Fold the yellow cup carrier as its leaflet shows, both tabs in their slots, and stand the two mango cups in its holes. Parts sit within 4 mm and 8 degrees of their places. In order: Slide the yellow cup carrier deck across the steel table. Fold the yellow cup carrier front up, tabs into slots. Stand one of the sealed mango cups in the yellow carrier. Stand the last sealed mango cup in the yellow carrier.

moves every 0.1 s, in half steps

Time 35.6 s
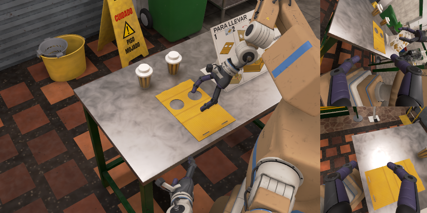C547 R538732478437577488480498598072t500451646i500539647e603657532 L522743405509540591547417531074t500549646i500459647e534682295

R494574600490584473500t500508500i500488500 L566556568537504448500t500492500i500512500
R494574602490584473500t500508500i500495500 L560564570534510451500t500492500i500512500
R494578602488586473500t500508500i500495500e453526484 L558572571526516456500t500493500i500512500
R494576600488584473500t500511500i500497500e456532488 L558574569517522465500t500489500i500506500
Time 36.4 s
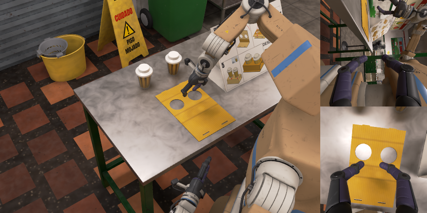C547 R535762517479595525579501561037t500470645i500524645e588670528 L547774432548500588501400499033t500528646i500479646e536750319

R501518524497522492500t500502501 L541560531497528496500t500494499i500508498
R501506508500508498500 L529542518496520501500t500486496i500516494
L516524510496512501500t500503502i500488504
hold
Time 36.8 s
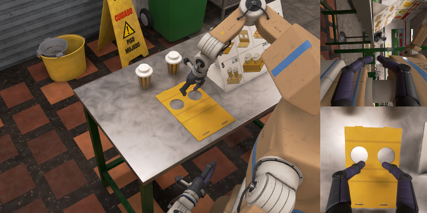C547 R535764519483595525583500556041t500471646i500528647e586672528 L553783436559499581499400500015t500519644i500487644e531754332

Lt500507503
L502496500500500502500
hold
L502498500
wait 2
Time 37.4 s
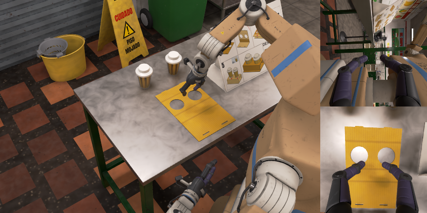C547 R535764519483595526583500556041t500471646i500528647e586672528 L553783436559500580500400500030t500524646i500478646e531754332

R504496499 L504496497
R504494499
L502498500
hold
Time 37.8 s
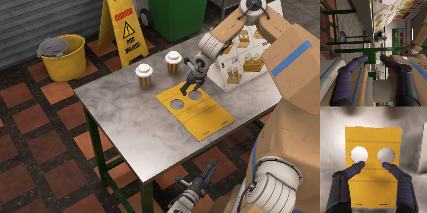C547 R535763519483595526583500556041t500471646i500528647e586672528 L553782435559500580500400500030t500524646i500478646e531754332

hold
R500510502
R497524505
R491542509
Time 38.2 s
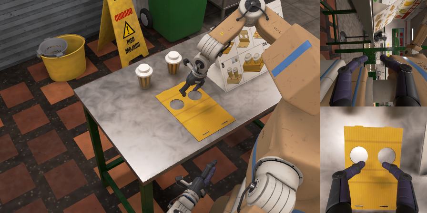C547 R535766520483595525583500556041t500471646i500528647e586674528 L553783435559500580500400500030t500524646i500478646e531754332

R490554514500498500500
R489550512
R493540509
R497524506
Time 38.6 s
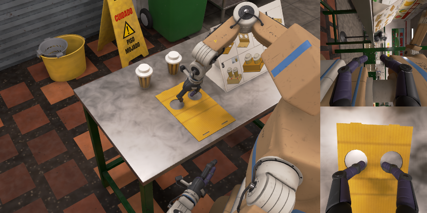C547 R532777522483595525582500557041t500471646i500528647e583681528 L553783435559500580500400500030t500524646i500478646e531754332

R501512504
R502504502
hold
hold
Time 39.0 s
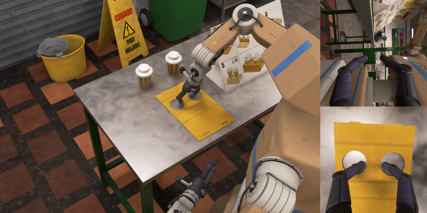C547 R532778523483595525582500557041t500471646i500528646e582682528 L553783435559500580500400500030t500524646i500478646e531754332

Rt500506500i500495500
R502500500t500512500i500489500
Rt500512500i500488500
Rt500505500i500489500
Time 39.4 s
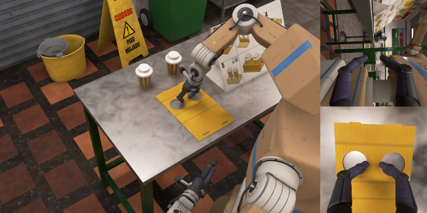C547 R532778523483595525582500557022t500481646i500520647e582682528 L553783435559500580500400500030t500524646i500478646e531754332

Rt500505500i500495500
Rt500502499i500497499
Rt500506498i500493497
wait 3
R504498499500502500500
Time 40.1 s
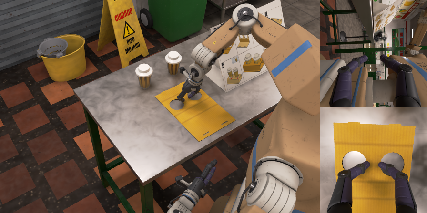C547 R532778523483595525583500556019t500483646i500519646e582682528 L553783435559500580500400500030t500524646i500478646e531754332

R504496497500506500500
R503494494500516500500
R503492492500524500500
R504492487500536500500t500503499i500494498
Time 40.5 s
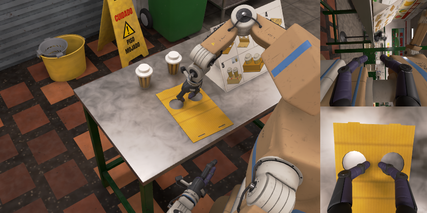C547 R532777522486595527589500545019t500483646i500519646e581682526 L553783435559500580500400500030t500524646i500478646e531754332

R508494483500546500500t500502499i500496499
R509496477500552500500i500495499
R511496474500554500500t500504499i500494498e470498456
R511498474500556500500t500505498i500492497e471490451
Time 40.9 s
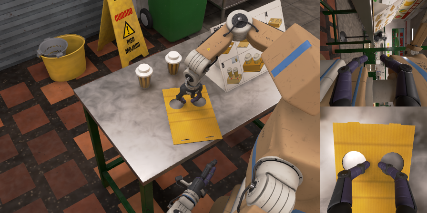C547 R534777517497595530600500508018t500483646i500518646e576683520 L553783435559500580500400500030t500524646i500478646e531754332

R512496472500556500500t500506498i500491497e473492451
R514496470500556498500i500490496e475498453
R516498468500556498500t500507497i500489496e478502457
R515498466500556500500e480504460
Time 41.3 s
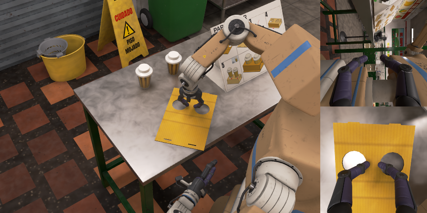C547 R537777510510595529594500467018t500483646i500518646e571682510 L553783435559500580500400500030t500524646i500478646e531754332

R517498465500554500500e485500466
R519498463500554500500e485506468
R519498459500554500500e488504471
R518498457500556500500e491502475
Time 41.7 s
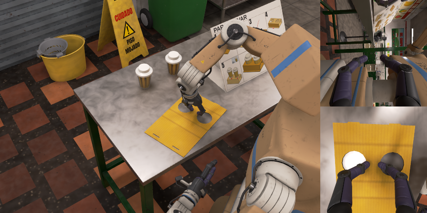C547 R540777502521595523574501433018t500483645i500518646e568682504 L553782435559500580500400500030t500524646i500478646e531754332

R518496457500556500500e494502483
R520498457500556500500e494508489
R520498457498556498500e497506494
R518498455498554498500e497506496
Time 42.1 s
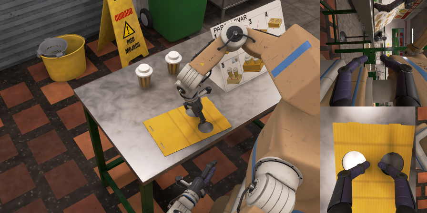C547 R544777492528595513541500409018t500483645i500518646e567682502 L553783435559500580500400500030t500524646i500478646e531754332

R518498453500554500500e498508502
R516498453500554500500e501504506 L507496507
R514498456498554500500e501508508 L514496516t500496500i500503500
R512498458498550500500e502512514 L522494527t500496499i500505499
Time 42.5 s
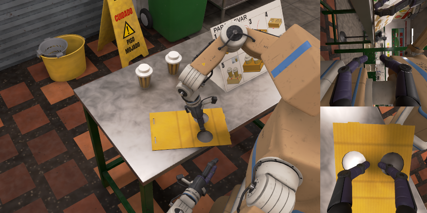C547 R546777482531595501502501400018t500483645i500518646e568683503 L554782438559500580500400500027t500522646i500479646e531755333

R511500462500546500500 L529494534498498500500t500497500i500503500
R510502468500538500500 L531496536t500497499i500505499
R507500477498530500500e503506508 L527494533500498500500t500501500i500499500
R506500485498518500500e502496502 L519496524t500500501i500500501
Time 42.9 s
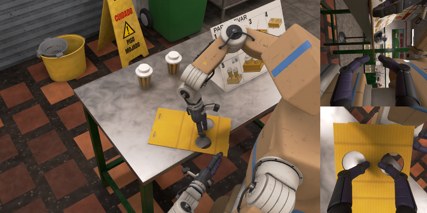C547 R548778475530595493476501403018t500483645i500518646e568685506 L560782445559500581500400500021t500520646i500482646e533758337

R505498491500510500500 L514496514t500496501i500503501
R503498495500506500500t500504498i500493497 L507498507t500496500
Rt500498500i500500499 Lt500494500i500505500
Rt500493501i500505501 Lt500494500i500506500
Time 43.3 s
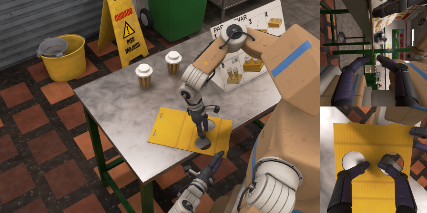C547 R548778474530595492473501404019t500482645i500518645e568685506 L561782446559500581500400500013t500515646i500485647e534759338

Rt500493501i500507501 Li500506500
Lt500494500i500506500
Ri500503500 Lt500494500i500506500
Lt500494500i500506500
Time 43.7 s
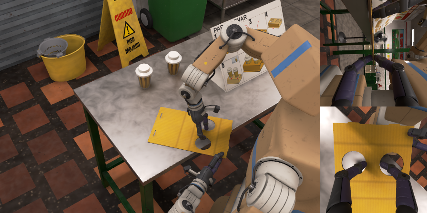C547 R548778474530595492473501404032t500475646i500524647e568685506 L561782446558500581500400500001t500508647i500491648e534759338

R502496500t500506500i500495500 Lt500498499i500505498
R502490500 Lt500495497i500510495
R500482502498502500500 Lt500492495i500514492
R493472511496510499500t500503499i500496499
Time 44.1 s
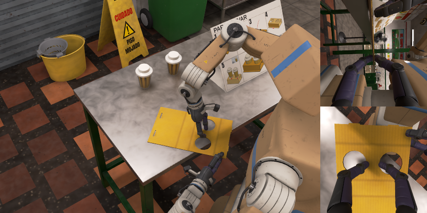C547 R547776474530595491471500404021t500481646i500519647e569684506 L561782446558500581500400500000t500508646i500493646e534759338

R485464522491524495500t500506498i500491497 Lt500490496i500513494
R473464536484542490500t500499500i500499500 Lt500491496
R464470547478558487500t500498501
R459476556474570485500t500497501
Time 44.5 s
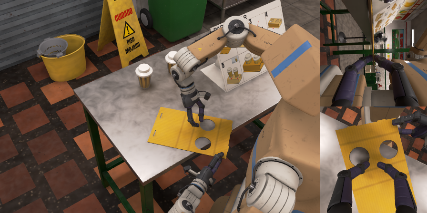C547 R540769482530590469440492420018t500482646i500517646e571684512 L561782446558500581500400500000t500507646i500493646e534759338

R458482560474574485500
R458490560474574485500
R458494558474574485500
R458502558474574487500e509548523
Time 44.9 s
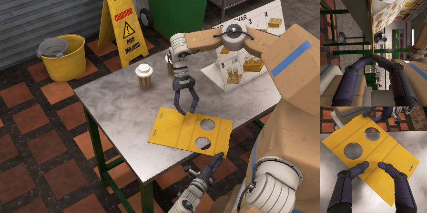C547 R530767494514578439407490466020t500481646i500518646e573692517 L561782446558500581500400500000t500507646i500493646e534759338

R459508556474574487500
R463514554474572487500
R464516549476566487500
R473512538483550490500
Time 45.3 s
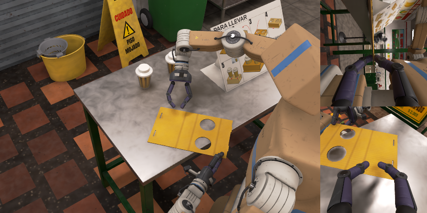C547 R521770505487566426401498516020t500481646i500518646e575703522 L561782446558500581500400500000t500507646i500493646e534758338

R483508525489534493500
R493502509496518499500
hold
hold
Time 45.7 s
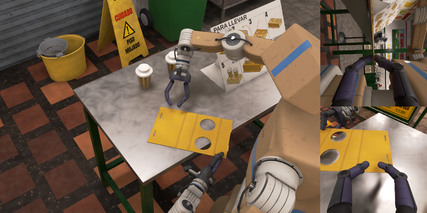C547 R518771507479564426404500527020t500481646i500518646e576707522 L561782446558500581500400500000t500507646i500493646e534758338

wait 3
R505496495
R505496493
hold
hold
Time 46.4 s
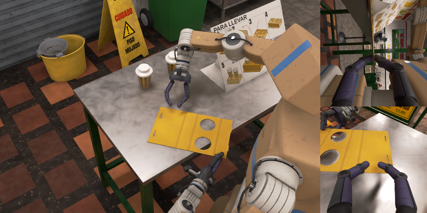C547 R519771507479564426404500527020t500481646i500518646e576707522 L561782446558500581500400500000t500507646i500493646e534758338

hold
R506506497 Lt500484491i500524487
R506516497 Lt500475484i500536475
R506526499 Lt500471481i500541469
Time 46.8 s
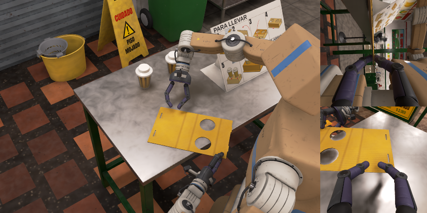C547 R519773507479564426404500527020t500481646i500518646e576708522 L561782446558500581500400500000t500506645i500493646e534758338

R506532499
R506530499 Li500541469
R506524497 L502496500500500498500
R504516497 L502488500496500488500
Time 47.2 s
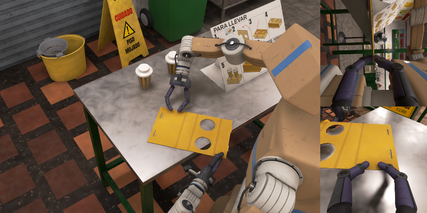C547 R519778507479563425404500527020t500482646i500518646e577712521 L561781446558500581498400501000t500506645i500493646e534758338

R504518497t500498500i500502500 L500476500493500477500
Rt500497501i500503501 L498464500489500463500
R504518497502500500500t500497501i500503501 L496454501487500451500
Ri500504501 L492448503486500443500
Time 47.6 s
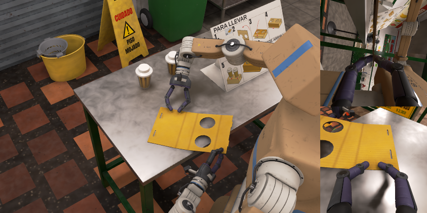C547 R519779507479562425404501527020t500481645i500518646e577713521 L560773447557489582469405509000t500506645i500493646e536759338

Rt500496501 L488446504484500442500
Rt500496502 L484446504484500442500
Ri500505502 L482446504484500440500
Rt500497502i500503502 L479448507484500440500
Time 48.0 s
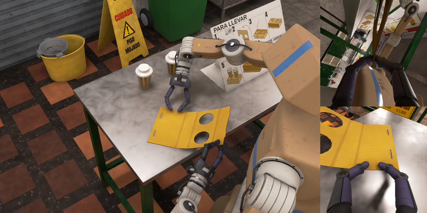C547 R519779507479562425404501527020t500481645i500518645e577713521 L557764447551478583437425519000t500506645i500493646e541762337

Rt500502500i500495499 L475448508483500438500
Rt500507498i500489496 L471452508483498436500
Ri500489497 L469452508483498436500
Rt500505499i500492498 L463454511483500434500
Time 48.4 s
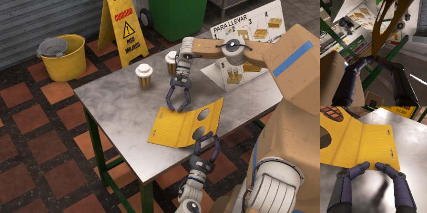C547 R520779507480562424404501527009t500483644i500509643e577713521 L549752450536468588408469526000t500506645i500493646e548765337

Rt500496502i500509503 L459456512483500434500
Rt500495503 L451456513483498432500
Rt500494503i500510503 L446460516483498434500
Rt500494503i500508502 L438464519481500432500
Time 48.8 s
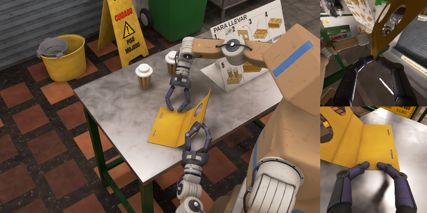C547 R519779507480562425404501527016t500482645i500515645e577713521 L537743453519466592406519527000t500507645i500493646e554767340

R502516500t500494503i500507502 L434468519481500432500e508508531
Rt500493504i500508503 L430476520483500434500
L426482520483498432500
Rt500493503i500507502 L426492520481498432500
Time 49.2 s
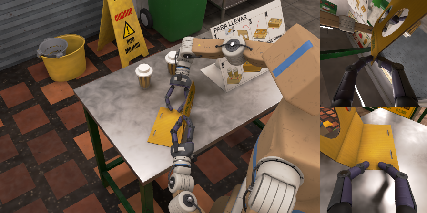C547 R519778507480562425404501527020t500482646i500518646e577713521 L521739457504473596426564521000t500507645i500493646e553768347

Rt500492503i500507502 L432500519481500432500
Ri500507502 L436508517481500432500
Ri500507502 L442516516481498434500
Rt500491502 L445520514481498434500
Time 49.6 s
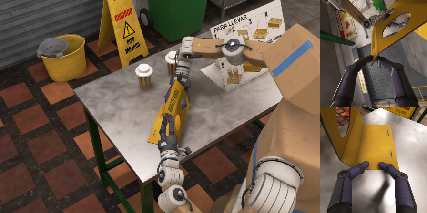C547 R519778507479562425404501527021t500481646i500519646e577713521 L507742461495487599466593510000t500507645i500493646e547767352

Ri500507502 L451524513481498432500
Rt500491502 L455528510481498432500
Rt500491503i500508503 L461530509481500432500
Rt500491503 L467532507479500432500
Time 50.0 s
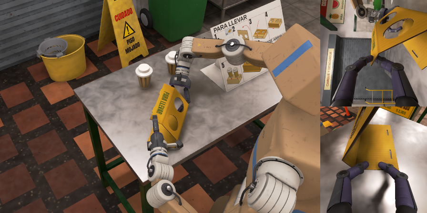C547 R519778507479562425404501527021t500480646i500519646e577713521 L498748464493504600513599497000t500507645i500493646e540764357

Rt500490503 L473532506479500434500
Ri500509503 L478532505479500434500
L482534502481500432500
Ri500510503 L486534502481498432500
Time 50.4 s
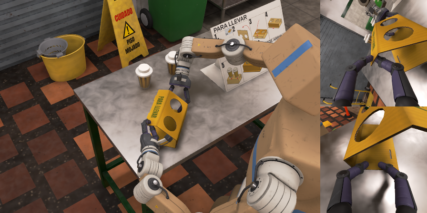C547 R519778507479562425404500527021t500480646i500518646e577713521 L493756465499520598558580485000t500507645i500493646e532759361

Rt500490503 L490534501479500434500
Ri500511503 L492532501479500434500
L496532501479500434500
L500530500482500440500
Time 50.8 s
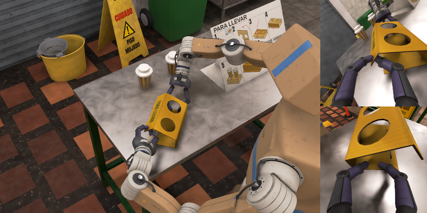C547 R519778507479562425404500527022t500480646i500518646e577713521 L491764466511531594588542476000t500507645i500493646e524753366

Ri500512503 L502528498482500444500e462462517
Rt500489503 L504526497484500446500e461458509
L506526497485500448500e461456513
Ri500512503 L506522497486500454500e464456517
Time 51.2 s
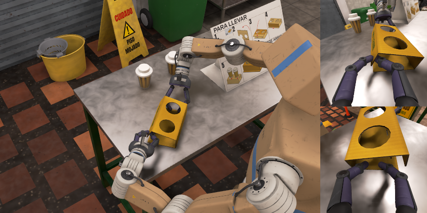C547 R519778507479562425404500527022t500480646i500519647e577712521 L492770466524534591596503474000t500507645i500493646e517745369

Ri500512502 L506520497486500458500e467452521
Ri500513502 L506514497489500465500e472456520
L504508497493500477500e480466517
L504504497494500489500e486480512
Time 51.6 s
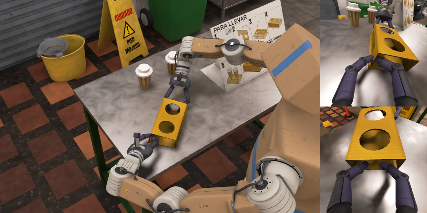C547 R519778507479562425404500527025t500480646i500522647e577712521 L493774465531533589594480474000t500507645i500493646e512738372

Rt500490502
Ri500509502
hold
L504496497500500498500
Rt500491503i500508503 L504500497499500492500
L506502499496500486500
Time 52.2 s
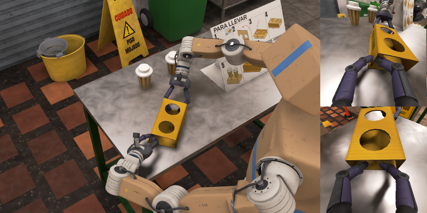C547 R519778507479562425404500527026t500479645i500522646e577713521 L493774465532533589594477474000t500507645i500493646e512736373

L506504499494502485500e487464522
Rt500492503i500507503 L508506497494502485500
L506504497496500488500
L506502497
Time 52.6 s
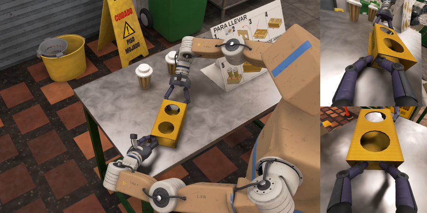C547 R519778507479562425404500527025t500479646i500521647e577713521 L493776465536533587591467475000t500507645i500493646e510730377

Rt500493502 L508500497
Ri500507502 L510500497e502510488
Le501512480
Ri500506502 L512502496
